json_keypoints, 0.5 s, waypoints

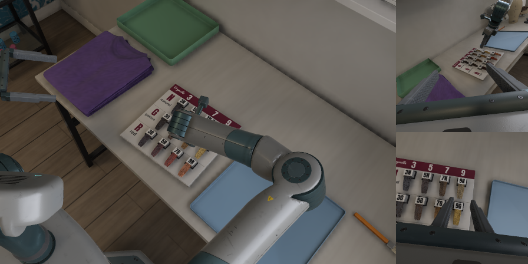R 614 38 81, 50 2 -86, 5 -100 0, 45. L 371 458 258, 74 -58 -34, -65 -75 -14, 128. Base. Camera 100 -334 1103, 42 34 -84, 66 -75 2
{"right": {"points": [553.6, 35.2, 184.9, 612.5, 70.4, 81.2, 615.8, 5.8, 81.4]}, "left": {"points": [282.3, 527.3, 298.3, 323.4, 402.4, 247.4, 419.2, 513.4, 267.8]}, "base": [0.0, 0.0, 0.000]}

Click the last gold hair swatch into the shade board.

{"right": {"points": [559.4, -40.1, 255.0, 617.9, -4.4, 151.4, 621.3, -69.0, 151.2]}, "left": {"points": [281.9, 526.5, 298.8, 323.0, 401.7, 247.8, 418.8, 512.6, 268.3]}, "base": [-0.2, 0.1, 0.000]}
